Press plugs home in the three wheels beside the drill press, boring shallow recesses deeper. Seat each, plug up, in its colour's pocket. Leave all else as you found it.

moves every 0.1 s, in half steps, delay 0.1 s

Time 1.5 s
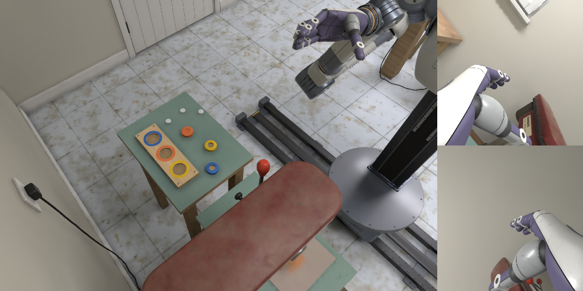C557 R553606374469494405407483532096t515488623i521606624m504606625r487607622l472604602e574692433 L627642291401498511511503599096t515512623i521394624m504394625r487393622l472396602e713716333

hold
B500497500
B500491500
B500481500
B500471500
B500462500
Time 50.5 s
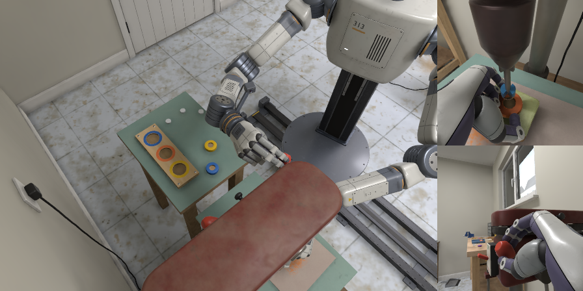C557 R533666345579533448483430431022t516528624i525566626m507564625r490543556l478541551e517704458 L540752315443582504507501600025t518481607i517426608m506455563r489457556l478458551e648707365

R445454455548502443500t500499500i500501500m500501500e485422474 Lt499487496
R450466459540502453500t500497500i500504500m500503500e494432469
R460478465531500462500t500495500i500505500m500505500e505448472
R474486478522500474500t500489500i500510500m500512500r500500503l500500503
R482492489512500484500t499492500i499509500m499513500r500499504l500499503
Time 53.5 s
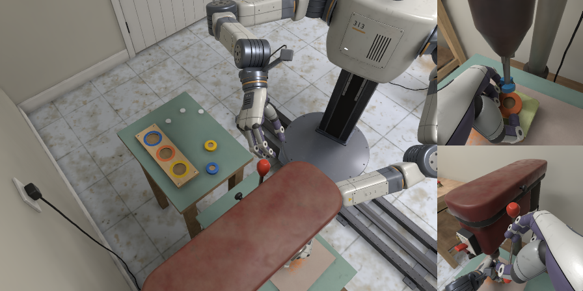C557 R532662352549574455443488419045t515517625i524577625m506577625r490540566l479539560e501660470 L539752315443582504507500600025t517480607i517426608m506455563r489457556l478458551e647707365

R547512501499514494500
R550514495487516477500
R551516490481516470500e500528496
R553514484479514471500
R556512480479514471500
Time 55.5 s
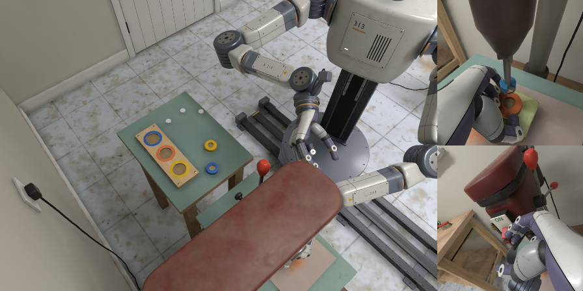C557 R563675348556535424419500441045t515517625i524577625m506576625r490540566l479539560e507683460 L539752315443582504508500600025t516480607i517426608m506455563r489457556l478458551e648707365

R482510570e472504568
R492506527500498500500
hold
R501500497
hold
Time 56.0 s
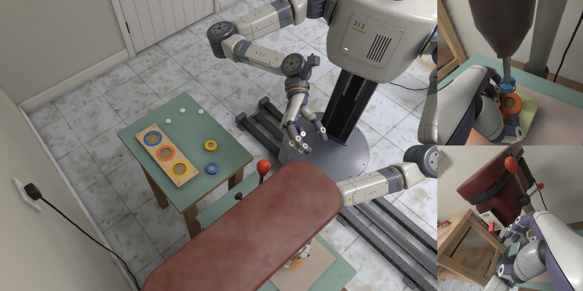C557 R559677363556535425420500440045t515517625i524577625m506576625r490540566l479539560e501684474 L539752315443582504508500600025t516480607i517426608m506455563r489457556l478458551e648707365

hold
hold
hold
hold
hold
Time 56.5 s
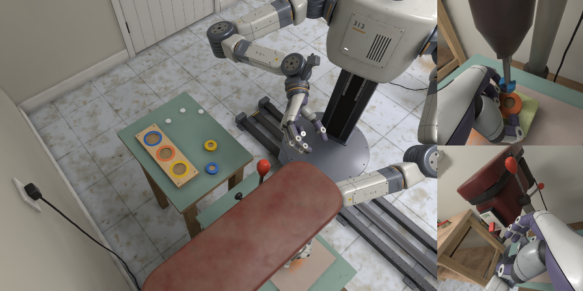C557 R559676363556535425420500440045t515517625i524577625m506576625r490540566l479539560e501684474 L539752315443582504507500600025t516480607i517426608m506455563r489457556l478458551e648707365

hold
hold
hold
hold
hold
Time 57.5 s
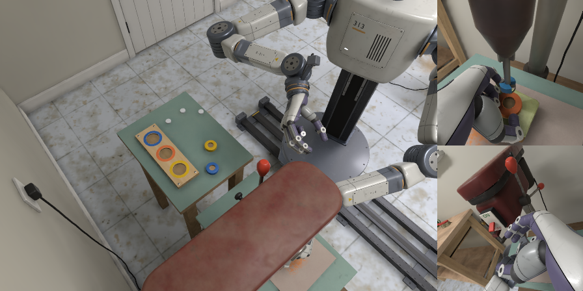C557 R559676363556535425420500440045t515517625i524577625m506576625r490540566l479539560e501684474 L539752315443582504507500600025t516480607i517426608m506455563r489457556l478458551e647707365

hold
hold
hold
hold
hold
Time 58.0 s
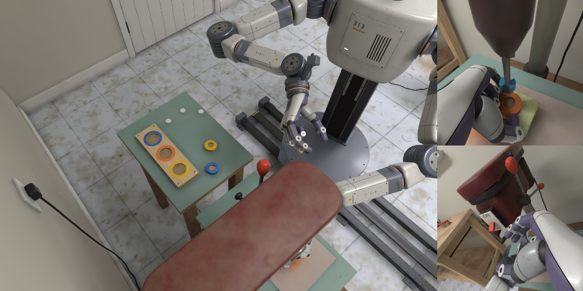C557 R559676363556535425420500440045t515517625i524577625m506576625r490540566l479539560e501684474 L539752315443582504507500600025t516480607i517426608m506455563r489457556l478458551e647707365

Ri500501500
Rt500495501i499507502m499492497
Rt500485501i496517501m499475482
Rt500476499i494524499m499471466
Rt500476498i493522497m501477455
Ri495513497m501490471
Rm501499485
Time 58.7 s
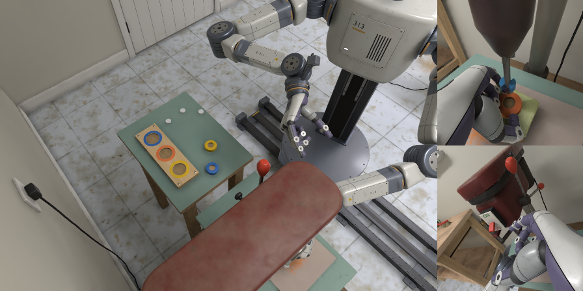C557 R559676363556535425420500440059t515499625i519597626m505549600r490540566l479539560e501684474 L539752315443582504507500600025t516480607i517426608m506455563r489457556l478458551e647707365

Rm500499494
Rm500500496
hold
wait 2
Li502514496
R482504508505502502500t500515502i499484501 L500498500
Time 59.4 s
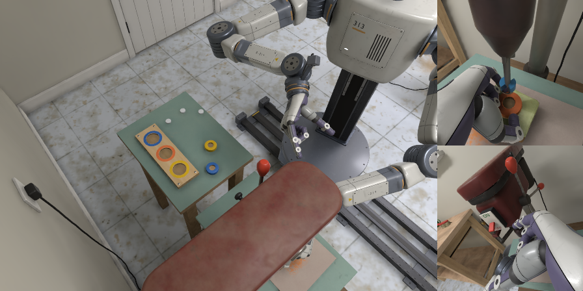C557 R559676363556535425420500440072t515488623i515605624m506544575r490540566l479539560e501684474 L539752315443582504507500600025t516480607i517426608m506455563r489457556l478458551e647707365

R444510527513504507500t500516501i499482498 L500486500
R411516543522508511500t500514499i500484496e473458570 L506476506
R399518549526508513500t500509493i501486483e476452575 L519470522
R400516551526508513500t501511486i502489485e482458574 L541478541
R405518551526508513500t501511485i501490489e487464571 L564488561
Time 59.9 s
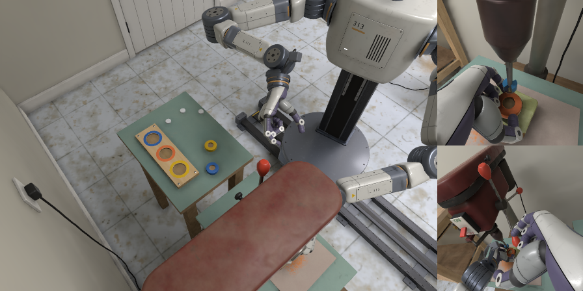C557 R542680371549550428417502445040t515507621i515580615m506544575r490540566l479539560e497677486 L542747318443582504507501600025t515480607i517425608m506455563r489457556l478458551e650706364

R408518556526508513500t501511488i501491497e492468568 L567494579502502499500
R411518561526508513500t501512494i500495500e496472566 L553492594502506499500
R412518568527508515500i501495500e498476570 L521488603500510500500
R415520573527508515500t500504499i500497500 L481486605500514500500
R420520574527508515500 L449482597500518500500t502487495
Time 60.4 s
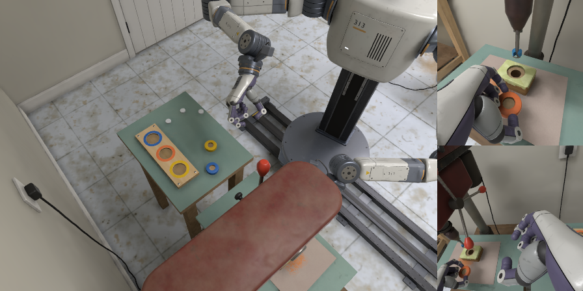C557 R520685385539568437413504451019t517523607i517571608m506544575r490540566l479539560e495670504 L554745337444582505510501599025t515480607i517425609m506455563r489457556l478458551e667710364

R425520579526508513500t500499500 L433480593502520499500e444510506
R428520581526508513500t500498500e509488561 L429478590502520499500e435504507
R434524583526508513500t501503499i501495498m500500498r500500499l500501499e511488560 L431480589500518500500e432502510
R437528583527508515500t500501499i500498499m500500499l500501500e512490555 L429482590501520502500e432498517
R441536583528510514500t501506499i501494498m500500498r500501498l500501498e515496551 L429486590500520500500e429498521
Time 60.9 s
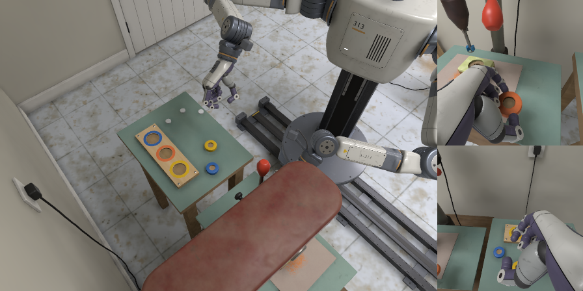C557 R499692408524586454409503458016t517524606i517566607m506544574r490540566l479539559e497667520 L537740364445582515528501596025t517480607i517425609m506455563r489457556l478458551e653712366

R448540575526508513500t500501501i499503501m500500501r500500501l500500501 L428490588500520500500e430498526
R459538562522506511500r500500501 L428496588500518500500e428498531
R470536553517506509500 L427500591501516502500e427498538
R476538548517506509500t500499500i500501500 L427506591500516500500e428498543
R478542547517506509500 L434514583500516500500e437500542
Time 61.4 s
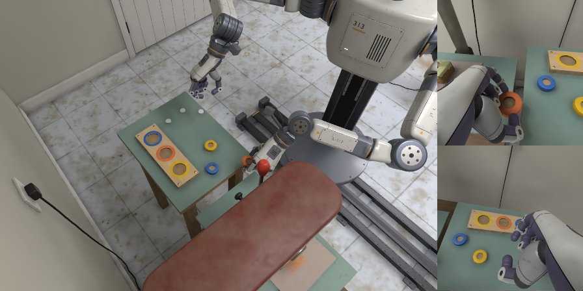C557 R487702426512595470406501465015t517526607i517568608m506544574r490540566l478539560e500666531 L518738387449582524543500590025t517480607i517425609m506455563r489457556l478458551e635711374

R479542544516504507500 L446530567500514500500
R480544543516504507500 L464544543500510500500
R483546544516504507500 L482556521
R485548543515506510500 L497550506e501516513
R487550542515506510500 L500532500e503502501
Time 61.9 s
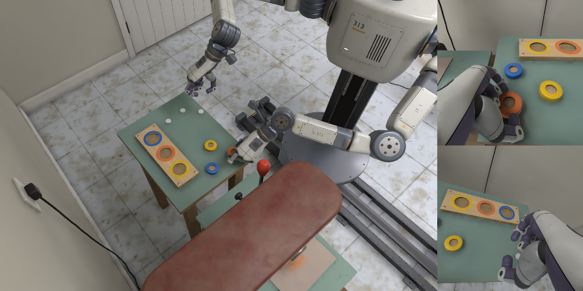C557 R482713438505599483405499469015t517526606i517568608m506544574r490540566l478539560e502667537 L508748400451583529551500586025t517480607i517425609m506455563r489457556l478458551e624713383

R486550540517506509500 L502514499t500493498i501508498e502494495
R485552538518506508500 Lt500499500i500501500e500496496
R485556536516504507500 Lt500502500i500498500
R488562532510502506500 Lt498504500i499496500
R490568526506502503500 L500498500t498507502i499494502m500501502r500501502l500501501
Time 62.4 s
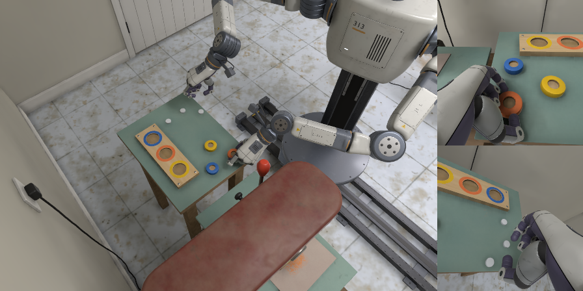C557 R478727448497600497404496473015t517526606i517568608m506544574r490540566l478539560e504668540 L508751400451582529551500586027t517481607i517424609m506455563r489457556l478458551e624713383

R495576516 L500494500m500501506r500500504l501502503
R498572505 L500486500t500503502i499498501m500502507r500501503l501502506
R500562500 L499480498i500501499m500501507r500501506l500501504
R500544500 L504464495500498500500t501499500m500500505l500500502
R500526500 L517442490500494500500t500499500m500499504r500500503l500500502
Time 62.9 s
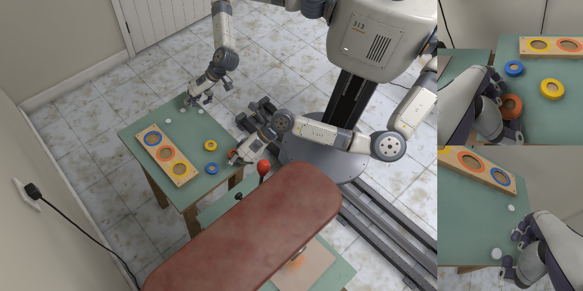C557 R477744451496600499404496473015t517526606i517568608m506544574r490540566l478539560e503671539 L508748400451582529551500586033t515487609i515420610m506457571r490459561l478460556e624713382

R500510500 L537434480500490500500r500500502e523480467
L559450462501490502500r500500502e545486457
R502500499 L574468452501490502500l501500501e563496453
L583478447500490500500l501500501e574502456
L582478450502492499500r500501501e574500461
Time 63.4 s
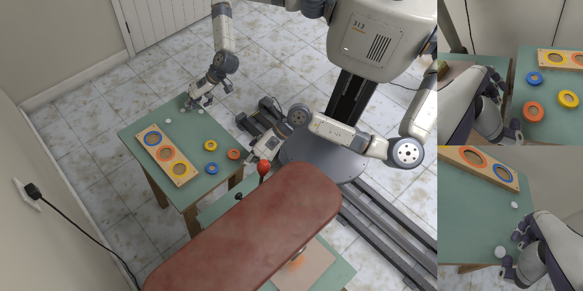C557 R477746451496600499404496473015t517526606i517568608m506544574r490540566l478539560e503672538 L521736391448582524543501590033t515486609i516420609m506456574r490459565l478460558e633710374

L580480451502492499500l500500501e574496464
L582480450500490500500e576494467
L582478450500490500500e576490469
L568480458500492500500
L536490478
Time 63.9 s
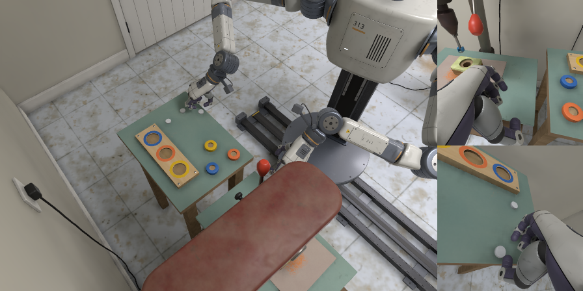C557 R477746451496600499404496473015t517526606i517568608m506544574r490540566l478539560e503672538 L540731380446582521536500593033t515486609i516420609m506456574r490460566l478460559e652709365

hold
hold
hold
R501524497
R500544496
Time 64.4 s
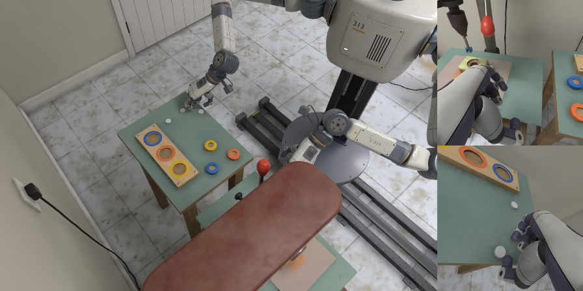C557 R477746451496600499404496473015t517526606i517568608m506544574r490540566l478539560e503672538 L545729377446582520535500594033t515486609i516420609m506456574r490460566l478460559e657708364

R498544497
R497526499
hold
R501504502
hold
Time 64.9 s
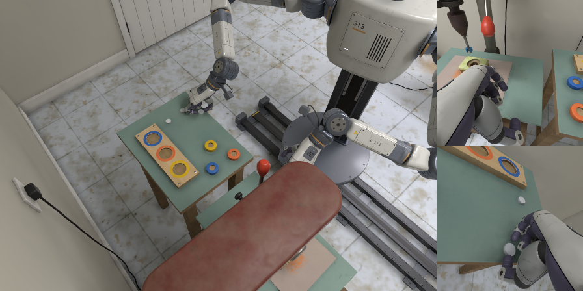C557 R477753450496600499404496473014t517526606i517568608m506544574r490540566l478539560e502674535 L545729377446582520535500594033t515486609i516420609m506456574r490460566l478460559e656708363

hold
R501500502
R500496500t501504501i501495500
hold
Ri500495500
Rt500503500i500496500
Rt500499500i500499500
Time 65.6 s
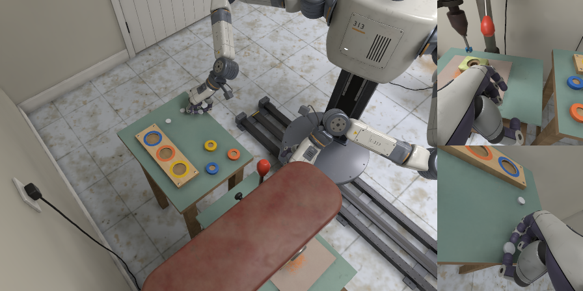C557 R477753450496600499404496473009t518530607i518564608m506544574r490540566l478539560e502674535 L545729377446582520535500594033t515486609i516420609m506456574r490460566l478460559e656708363

Rt500500499i501497499m500500499r500500499l501500499
Rt500503497i501495497m500500497r500500497l501500497
Rt500506497i501494497
R501496502t500505498m500500497r500500497
R500476500t501506498i501493497m500500497r500500497l501500497
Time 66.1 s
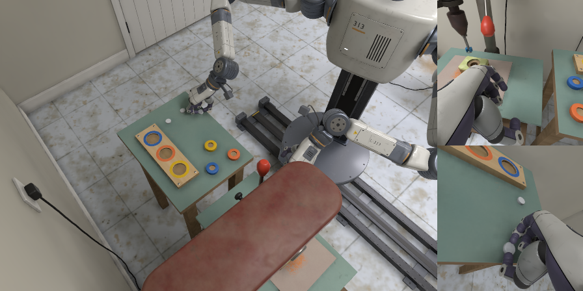C557 R477753450496600499404496473008t518530606i518562607m506544571r490540564l479539557e502674535 L545729377446582520535500594033t515486609i516420609m506456574r490460566l478460559e656708363

R501452497m500500497
R508442486497496499500t500507497i501492497m500500497r500500497
R517446472495494498500m500500497r500500497l500500498
R534468447491488496500
R547488424488484495500m500500497r500501497l500500498e483508457
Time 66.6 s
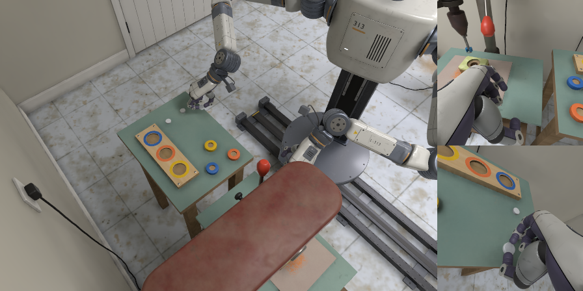C557 R479743448496600497404496471007t518530607i518562608m506544567r491540560l479539554e503672537 L545729377446582520535500594033t515486609i516420609m506456574r490460566l478460559e656708363

R556500412487480493500e480512447
R555500410486480492500e481514446
R556500412484480493500m500501498r499501499l500501499e485518444
R555500410484480493500
R556502412484480493500
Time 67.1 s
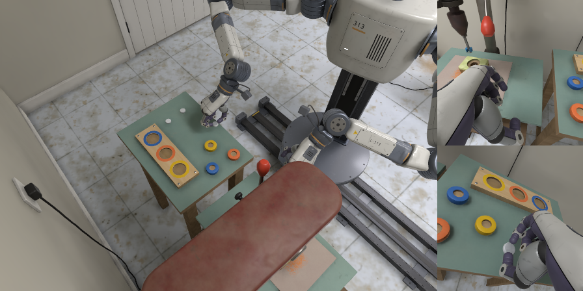C557 R494741424504599484411497455008t517531607i518562608m506544564r490541557l479540552e498675524 L545729377446582520535500594033t515486609i516420609m506456574r490460566l478460559e656708364

R554504412484480493500r500501499l500501499
R546516426487484493500
R534528447491488496500
R517526472
R506516490
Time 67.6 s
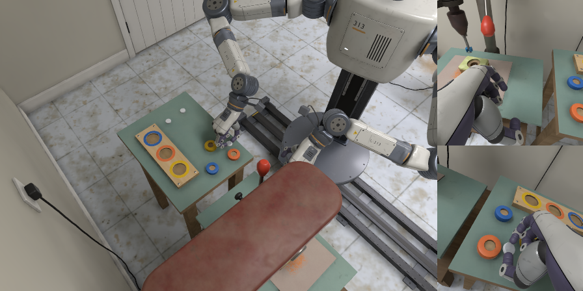C557 R505744406512596476417496444008t517531607i518562608m506545563r490542556l478541551e496682511 L545729377446582520535500594033t515486609i516420609m506456574r490460566l478460559e656708364

hold
hold
hold
R506502490e498498485
R513506479502500499500e498502471
R519506469e499506462
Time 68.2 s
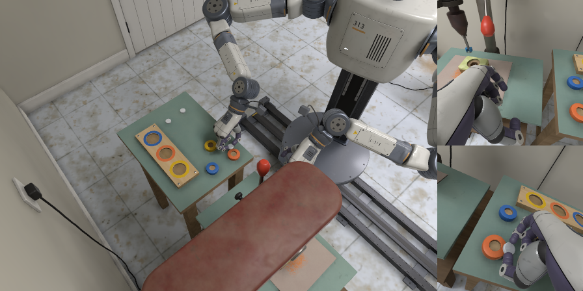C557 R506746404512596475418496443008t517531607i518562608m506545563r490542556l478541551e496683509 L545729377446582520535500594033t515486609i516420609m506456574r490460566l478460559e657708364

R517508472501502497500
R509508483
R500510496502500499500
R494508501505500502500
R495506503509500504500
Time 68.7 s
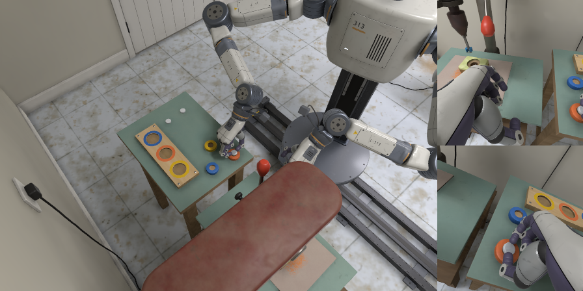C557 R509748399513596477417498444008t517531607i518562608m506545563r490542556l478541551e497684502 L545729377446582520535500594033t515486609i516420609m506456574r490460566l478460559e657708364

R498504501517500509500
R500502500524498514500
R500502500530500517500
R500504500530500517500
R502504499525500516500
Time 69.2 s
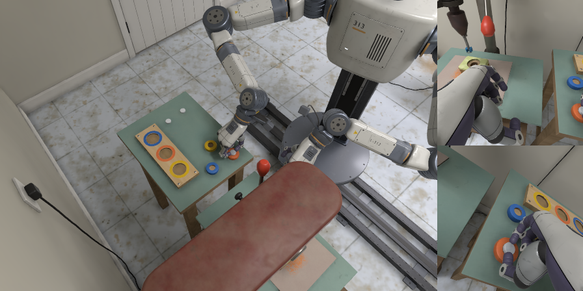C557 R508749400503600495418499443008t517531607i518562608m506545563r490542556l478541551e497684495 L545729377446582520535500594033t515486609i516420609m506456574r490460566l478460559e657708364

R502504499521500513500t500505498i501494497r500501500
R500502500t500501499i500498499
R500500500t500499500i500501500r500499500
R498496501t500496500i500503500r500499500
R497492499t499494501i499505500
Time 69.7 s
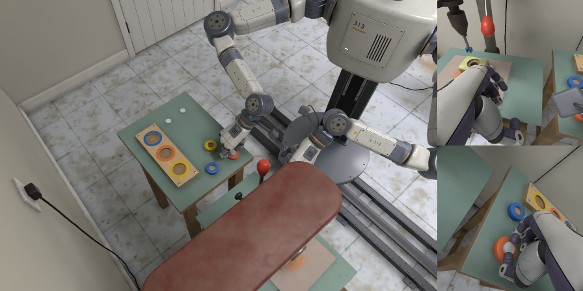C557 R508749400495600507418500443009t517530606i518563608m506545563r490542556l478541551e498683487 L545729377446582520535500594033t515486609i516420609m506456574r490460566l478460559e657708364

R496488497497500502500t498484502i498517500m500499505r500500503l500500503
R495484496493500504500t497482510i498520512m500498507r500499503l500499503
R493484495491500505500t497483513m500499509r500499507l501498506e497490506
R490484494491500505500t499490510i499509510m500500506l500499504
R489486492493500504500t499496505i500503503m500501504l500500503
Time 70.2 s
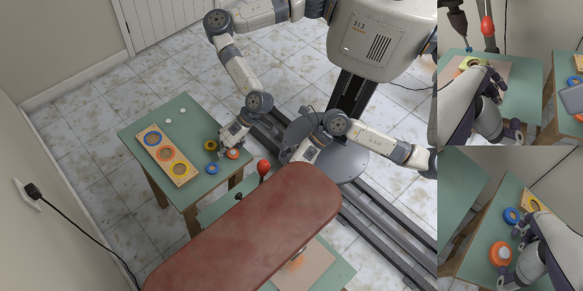C557 R506746400493600502418496443040t514509618i515585619m506543571r490540561l479540556e497682488 L545729377446582520535500594033t515486609i516420609m506456574r490460566l478460559e657708364

R489488492492498502500t499499501m500500502r500500502l500500502
R487490493490498503500t500500501r500500502
R487492493490500503500t501500500m500500501
R488490491491500505500r500500502l500500501
R488490491493500504500
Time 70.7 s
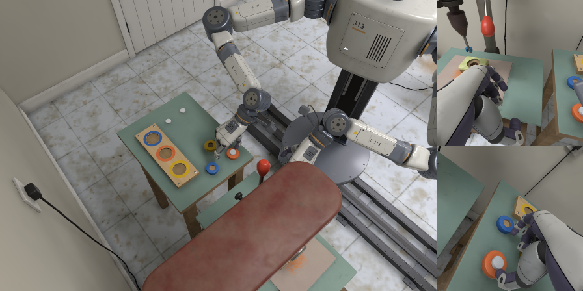C557 R503743397490599495418489443043t514507621i515587621m506543574r490540565l478539558e497681490 L545729377446582520535500594033t515486609i516420609m506456574r490460566l478460559e657708364

hold
hold
hold
R490502490
R485504481498500501500
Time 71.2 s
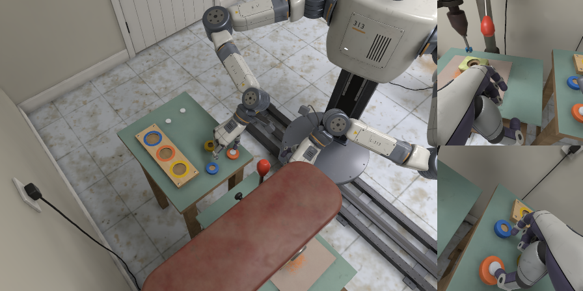C557 R502742396489599493419486444043t515507620i515587621m506544574r490540566l478540559e497681490 L545729377446582520535500594033t515486609i516420609m506456574r490460566l478460559e657708364

R489506484
R496510493
R500512500
R501516502t500499500
R501522502
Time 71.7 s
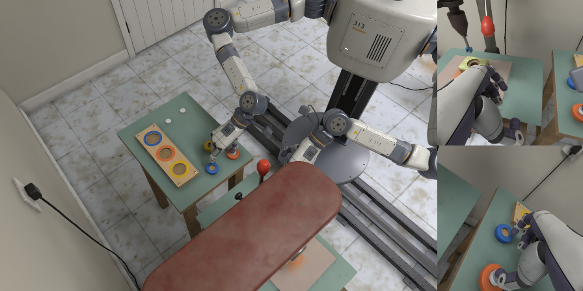C557 R500743394488599491419485444043t515508620i515587621m506544574r490540566l478540559e497682489 L545729377446582520535500594033t515486609i516420609m506456574r490460566l478460559e656708364

R500526500
R499528503
Rt502497501
hold
R498526501t502496501
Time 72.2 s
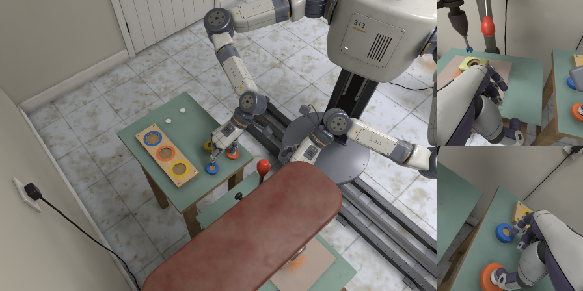C557 R500743394489599491419486444042t514509619i515587621m506544574r490540566l478540559e497683489 L545729377446582520535500594033t515486609i516420609m506456574r490460566l478460559e657708364

Rt502495501
R499520503
R499512507
R499502507t503495501e497492504
R500492504
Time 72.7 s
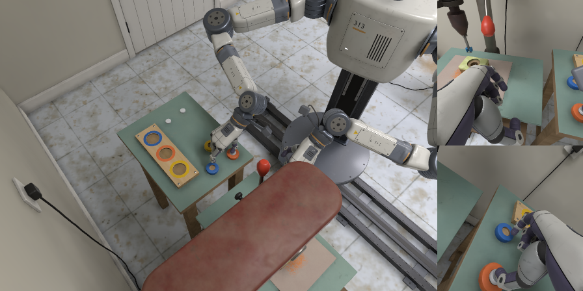C557 R500743394489599492418487444042t516508620i515587621m506544574r490540566l478540559e497682489 L545729377446582520535500594033t515486609i516420609m506456574r490460566l478460559e657708364

R506488506t500495500
R511492512t499500500
R511498512t498502500
R507502508t498503500
hold
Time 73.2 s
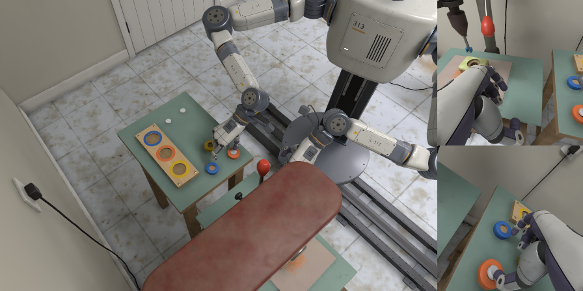C557 R501742396488599492419486444045t516505620i515587621m506544574r490540566l478540559e496681490 L545729377446582520535500594033t515486609i516420609m506456574r490460566l478460559e656708363

hold
hold
R502498495
R504498491
R502502492
R501508497
